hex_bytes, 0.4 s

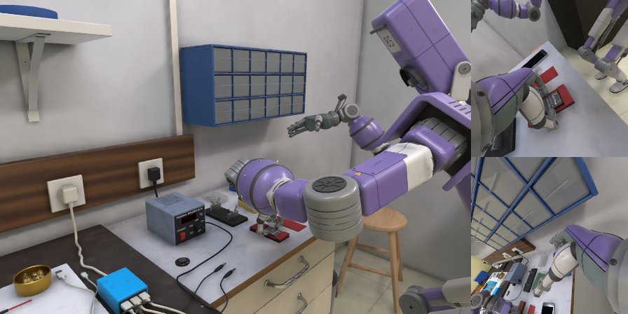R 262 195 1216, -60 29 -75, -75 11 65, 96, tips 15 -12 123, 21 106 124, 4 106 125, -13 107 122. L 99 429 825, 0 100 0, -70 0 -71, 21, tips 17 -21 107, 17 -71 107, 6 -45 63, -10 -42 56. Camera 1180, 0 24 97, 100 1 0

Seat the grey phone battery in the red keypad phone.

8008008008008008000008008008008008008008008008008008008008027FF7C6800800800B9E7F38147FD7ED7B480A80080D834800806834
